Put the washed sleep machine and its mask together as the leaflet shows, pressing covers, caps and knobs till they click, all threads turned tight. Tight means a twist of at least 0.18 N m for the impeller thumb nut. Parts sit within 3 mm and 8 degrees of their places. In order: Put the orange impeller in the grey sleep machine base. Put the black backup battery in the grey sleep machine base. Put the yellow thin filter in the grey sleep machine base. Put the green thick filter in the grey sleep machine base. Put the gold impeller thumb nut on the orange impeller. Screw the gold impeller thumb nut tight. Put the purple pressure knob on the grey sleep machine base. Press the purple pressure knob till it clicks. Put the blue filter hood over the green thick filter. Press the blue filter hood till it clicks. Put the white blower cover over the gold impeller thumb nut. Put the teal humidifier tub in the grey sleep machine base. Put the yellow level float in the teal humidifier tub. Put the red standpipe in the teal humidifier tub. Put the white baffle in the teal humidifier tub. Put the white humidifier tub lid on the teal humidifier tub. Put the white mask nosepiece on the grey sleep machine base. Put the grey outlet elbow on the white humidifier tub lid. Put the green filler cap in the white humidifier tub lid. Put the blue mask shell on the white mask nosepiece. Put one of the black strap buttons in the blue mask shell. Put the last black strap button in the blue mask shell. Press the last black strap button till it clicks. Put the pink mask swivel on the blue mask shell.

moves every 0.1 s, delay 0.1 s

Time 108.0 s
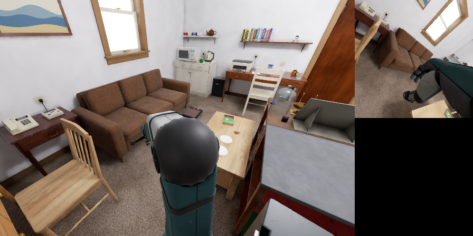C532 R458627397491597521465477591038t515520625i521573625m504574625e504537291 E451533

B522498442
B523498438
B525498436
R501500500 B526498433
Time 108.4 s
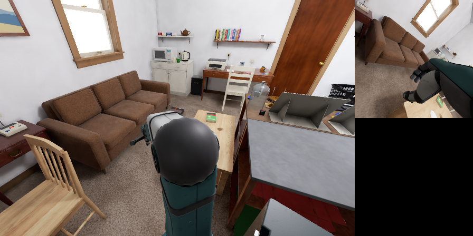C532 R458627397491597521465477591038t515520625i521573625m504574625e504537291 E451533

B527498428
B528498425
B529497423
B530497420
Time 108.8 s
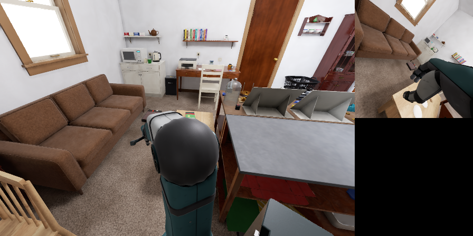C532 R458627397491597521465477591038t515520625i521573625m504574625e504537291 E451533

B531497419
B532497418
B532497417
B532497416
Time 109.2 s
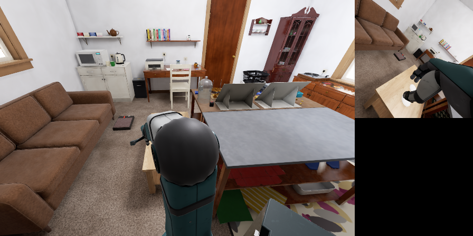C532 R458627397491597521465477591038t515520625i521573625m504574625e504537291 E451533

B532497415
B532497415
B532497415
B531497416
